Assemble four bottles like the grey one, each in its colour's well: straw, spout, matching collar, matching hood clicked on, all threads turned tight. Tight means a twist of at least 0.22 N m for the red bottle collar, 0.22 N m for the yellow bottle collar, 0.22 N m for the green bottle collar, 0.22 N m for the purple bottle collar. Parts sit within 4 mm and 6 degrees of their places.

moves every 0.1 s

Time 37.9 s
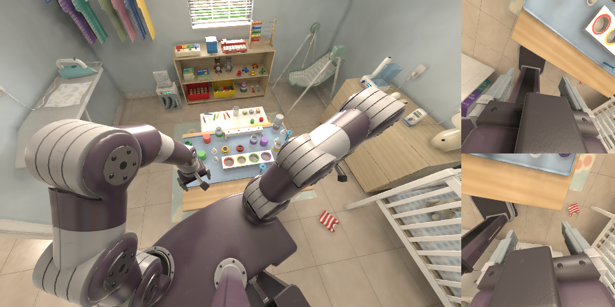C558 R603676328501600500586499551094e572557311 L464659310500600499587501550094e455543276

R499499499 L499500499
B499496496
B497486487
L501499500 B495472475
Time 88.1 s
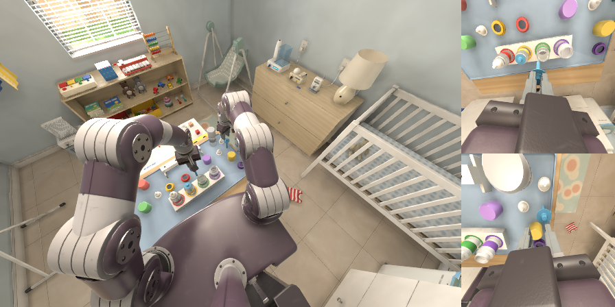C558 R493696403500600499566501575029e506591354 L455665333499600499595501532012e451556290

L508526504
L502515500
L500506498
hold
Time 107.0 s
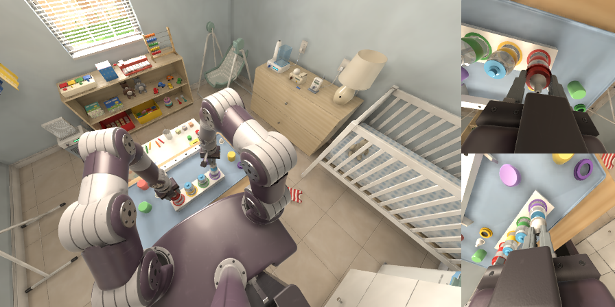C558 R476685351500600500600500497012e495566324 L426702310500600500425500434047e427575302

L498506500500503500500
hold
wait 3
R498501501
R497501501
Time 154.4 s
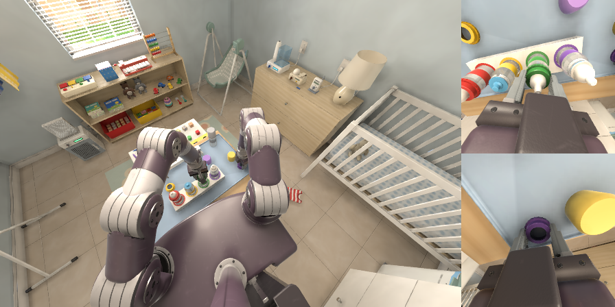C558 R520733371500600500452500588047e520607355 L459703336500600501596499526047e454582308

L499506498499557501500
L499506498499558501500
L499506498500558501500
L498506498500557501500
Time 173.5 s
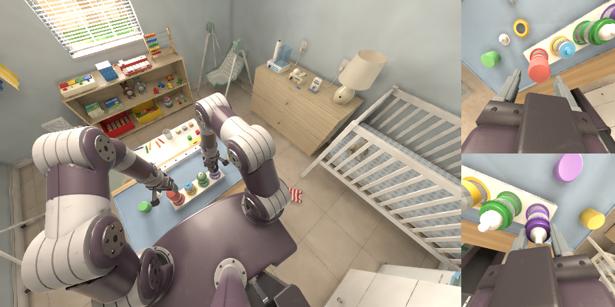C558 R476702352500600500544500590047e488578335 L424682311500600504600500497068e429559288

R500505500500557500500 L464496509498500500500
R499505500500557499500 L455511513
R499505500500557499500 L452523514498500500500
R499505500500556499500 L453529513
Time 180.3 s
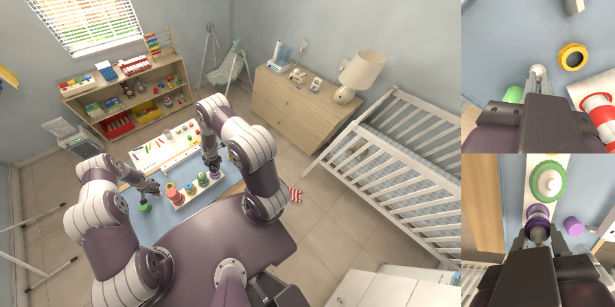C558 R476701352500600500420500560046e489577334 L391726320500600500600500497011e403604300

R500505500500558500500
R500505499501558499500
R499505499501557499500
R500505500500558499500
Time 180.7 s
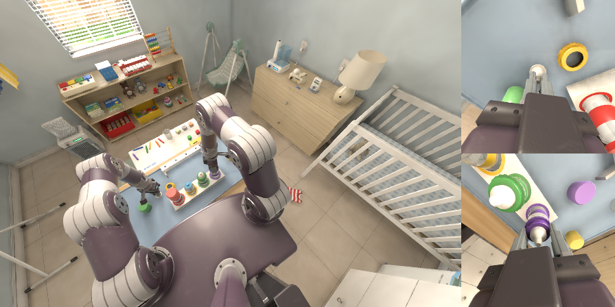C558 R476701351500600500481500598046e488577334 L391726320500600500600500497011e403604300

R500505500500557500500
R500505500500557499500
R499505500500557499500
R500505500500558499500
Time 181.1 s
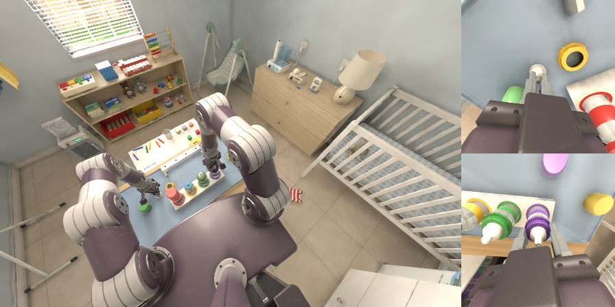C558 R476702351500600500567500574046e488577334 L391726320500600500600500497011e403603300

R500505500500558499500
R500505500500558499500
R500505500500558499500
R500505500500557499500
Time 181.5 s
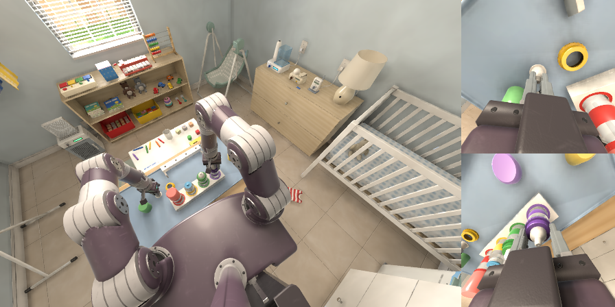C558 R476702351500600500600500500046e488577334 L391726320500600500600500497011e403603300

R500505500500557499500
R500505500500558499500
R500505500500558499500
R500505499500558499500
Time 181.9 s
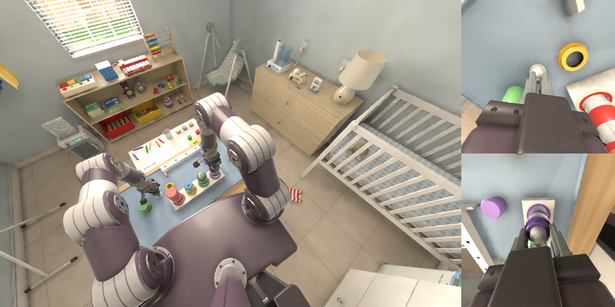C558 R476702352500600500568500426046e488578334 L391726320500600500600500497011e403603300

R500505499500557500500
R500505499500558500500
R500505500499558500500
R500505499499557500500
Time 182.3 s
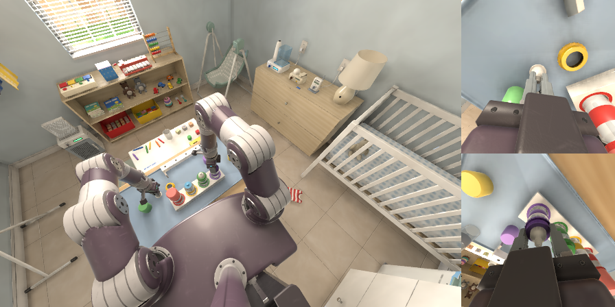C558 R476702352500600500502500400046e488578334 L391726320500600500600500497011e403603300

R500505499500554500500
R500505499500535500500
hold
hold
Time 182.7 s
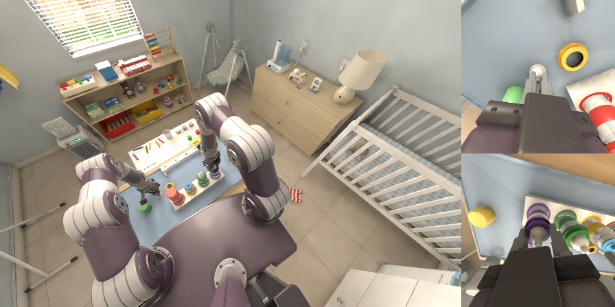C558 R476702352500600500452500412046e488578335 L391726320500600500600500497011e403603300

hold
R500503499
R500501499500500500515
R500500499
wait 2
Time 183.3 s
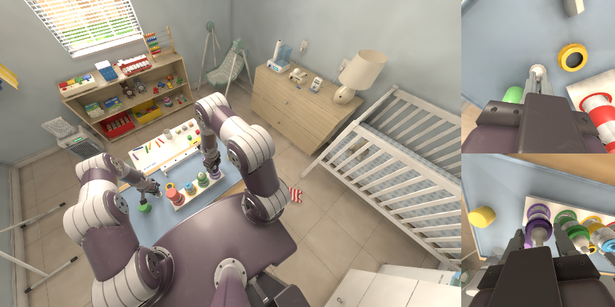C558 R476702351500600500452500412061e488577334 L391726320500600500600500497011e403603299

R499499499500497500500
R499499499500480500500
R499499499500461500500
R499499499500451500500
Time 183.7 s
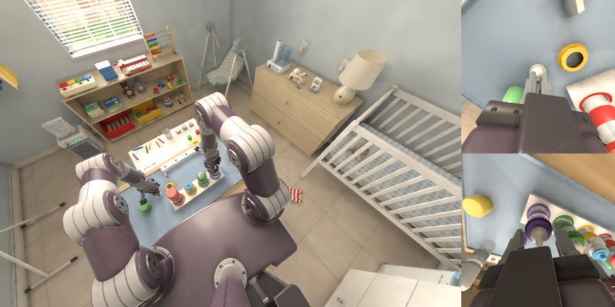C558 R476702351500600500479500402061e488577334 L391726320500600500600500497011e403603299

R500499499500449500500
R500499499500449500500
R500500499500449500500
R499500499500449500500
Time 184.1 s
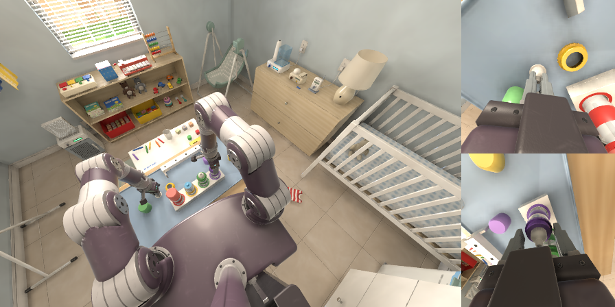C558 R476702351500600500550500414061e488577334 L391726320500600500600500497011e403603299

R499500499500448500500
R499500499499449500500
R500500499499449500500
R500499499500449500500
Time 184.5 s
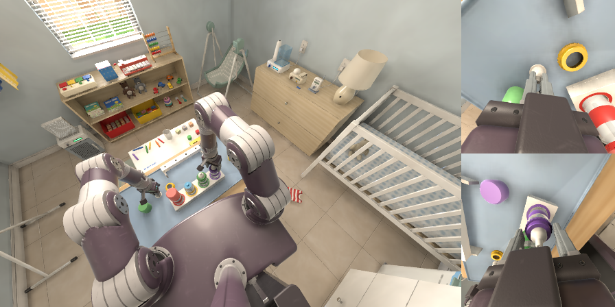C558 R476702351500600500596500472061e488577334 L391726320500600500600500497011e403603299

R500499499500449501500
R499500499500449500500
R499501499500453500460
R500500499500470500460
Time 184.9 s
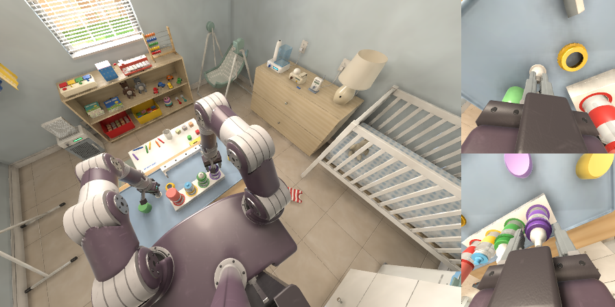C558 R476702351500600500591500542056e488577334 L391726320500600500600500497011e403603299

R500500499500488500460
R500500499500498500490
R499500499500504500490
R499503499500523500490
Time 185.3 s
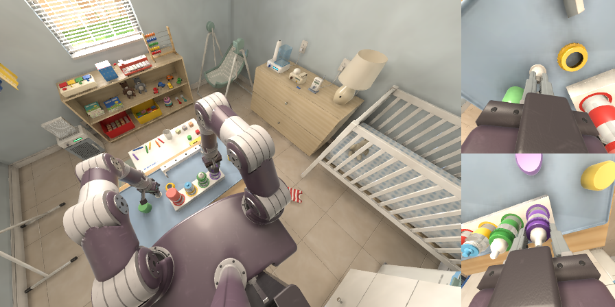C558 R476702351500600500586500550047e488577334 L391726320500600500600500497011e403603299

R499506499500543499500
R500506499500553500500
R500506499500554500500
R500506499500555499500
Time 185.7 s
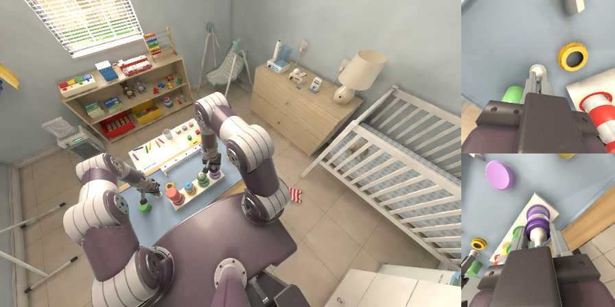C558 R476702352500600500599500485047e488578335 L391726320500600500600500497011e403604300

R500506499500556499500
R500507499500556500500
R500508499500555500500
R499509499500555499500
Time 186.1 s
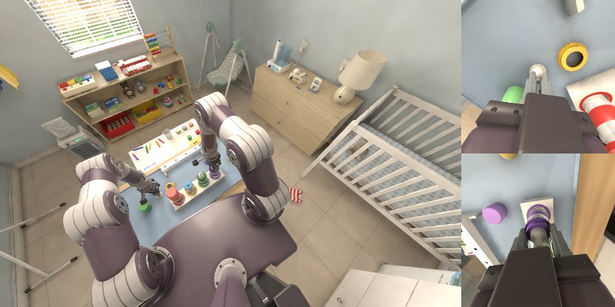C558 R476702352500600500558501418047e487578336 L391726320500600500600500497011e403604300

R499511499500555499500
R499512499500556500500
R500513499500553500500
R500513500500539500500
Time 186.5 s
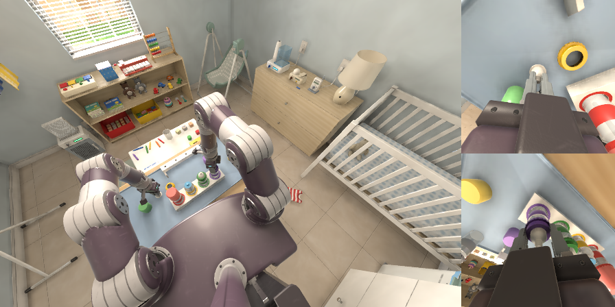C558 R476702352500600500492500400047e487578336 L391726320500600500600500497011e403604301

R500513500500524500500
R501513501500511500500
R501513501
hold
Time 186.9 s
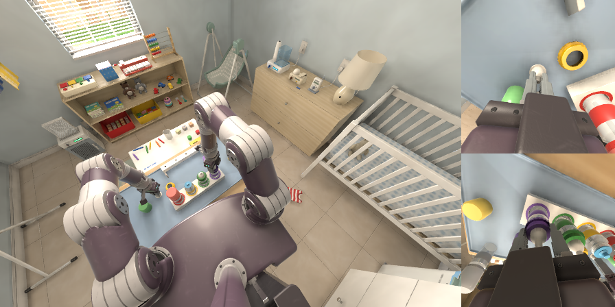C558 R476702352499600501465500406047e487578336 L391726321500600500600500497011e403604301

R501513501500502499500
hold
hold
R501514501
R501516501499502499500
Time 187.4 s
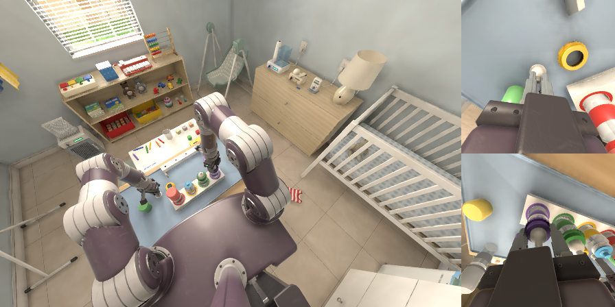C558 R476702352500600500464500407047e487578336 L391726321500600500600500497011e403604301

R501516501500507500500
R501515501500512500500
R499501502499497500500
hold
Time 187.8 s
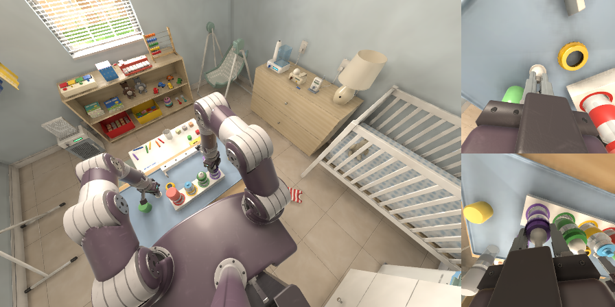C558 R476702351500600500463500407047e487578335 L391726320500600500600500497011e403603300

hold
R499501500501500500500
hold
R499499499500500500500
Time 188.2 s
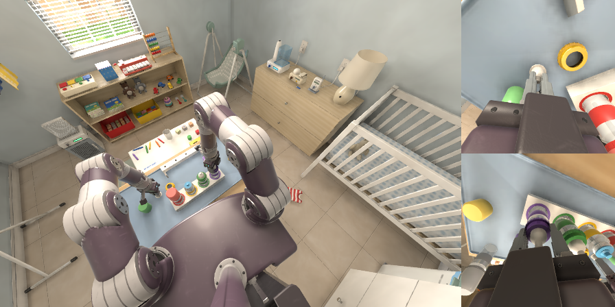C558 R476703351500600500464500407047e487578335 L391726320500600500600500497011e403603300

hold
hold
hold
hold
